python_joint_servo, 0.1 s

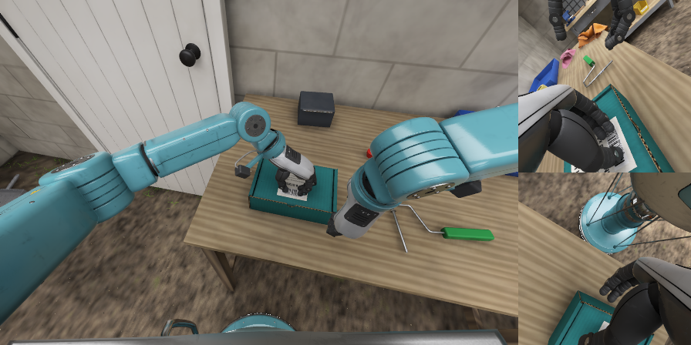R joints 104 46 -106 144 73 -79 -53, 348 -183 171, 69 -24 -68, -57 40 -72, 60, tips 15 9 124, 21 84 125, 4 84 125. L joints 67 7 -74 77 83 -63 -40, 438 -93 83, 0 -2 -100, 17 99 -2, 22, tips 15 -28 124, 21 -65 126, 4 -65 126. Torso joints 332. Base. Head -1 53. Camera 134 -1 559, 60 -1 -80, -2 -100 0
right.servo_j([1.813, 0.805, -1.844, 2.509, 1.267, -1.375, -0.920])
right.gripper.move(0.060)
right.move_thumb(0.015, 0.009, 0.124)
right.move_index(0.021, 0.084, 0.125)
right.move_middle(0.004, 0.084, 0.125)
left.servo_j([1.170, 0.128, -1.284, 1.340, 1.445, -1.106, -0.704])
left.gripper.move(0.022)
left.move_thumb(0.015, -0.028, 0.124)
left.move_index(0.021, -0.065, 0.126)
left.move_middle(0.004, -0.065, 0.126)
torso.move(0.332)
base.move(0.000, 0.000, 0.000)
head.move(-0.019, 0.924)

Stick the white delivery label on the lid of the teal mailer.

left.servo_j([1.176, 0.129, -1.280, 1.345, 1.448, -1.113, -0.699])
left.move_thumb(0.015, -0.028, 0.125)
head.move(-0.016, 0.924)
